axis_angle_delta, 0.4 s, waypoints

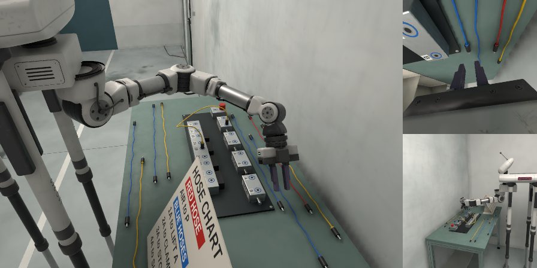R 757 -211 75, -4 -58 -81, 100 -5 -1, 23. Base. Camera 401 -722 648, 18 82 -55, 97 -23 -2

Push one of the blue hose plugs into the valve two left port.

position: 0.0 -0.4 -3.3; rotation: 0.08 -0.15 -0.99 0.7
base: 0.0 0.0 0.0
